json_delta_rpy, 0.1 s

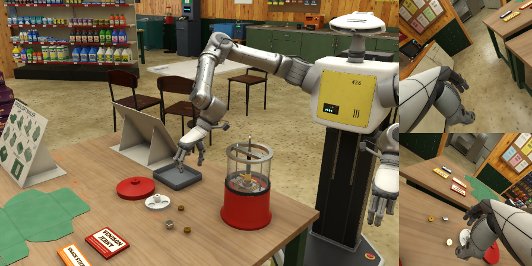R 705 -346 203, 1 -1 -100, 94 -35 2, 63, tips 12 12 134, 25 96 136, 7 87 135, -11 43 71. L 599 273 204, 0 0 -100, -98 -17 0, 56, tips 13 -15 134, 26 -87 135, 7 -87 135, -11 -43 72. Base. Camera 1569 411 794, -72 -59 -37, -64 77 0

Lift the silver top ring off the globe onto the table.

{"right": {"position": {"x": -4.1, "y": 6.8, "z": 20.9}, "rotation": {"roll": -0.1, "pitch": 0.1, "yaw": 0.8}, "grip": 0.47, "index": {"index_x": 0.0, "index_y": -3.4, "index_z": 0.0}}}
